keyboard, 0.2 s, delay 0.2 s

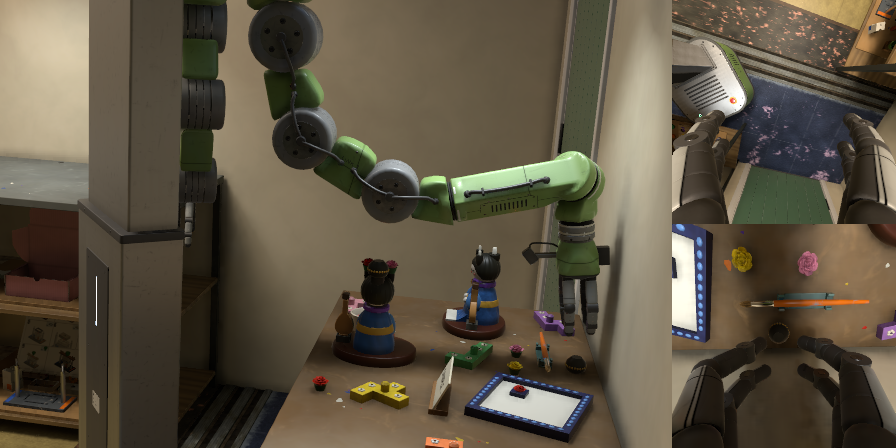R 445 498 1438, 13 99 -2, 15 0 99, 33, tips 18 -26 146, 18 23 146, -18 23 146, -18 -23 146. L -348 553 2103, 0 100 0, -10 0 100, 126, tips 18 74 147, 18 -74 147, -18 -74 147, -18 74 147. Base. Camera 1385, 1 23 97, 100 -6 0

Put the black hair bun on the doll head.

R> s1 z7
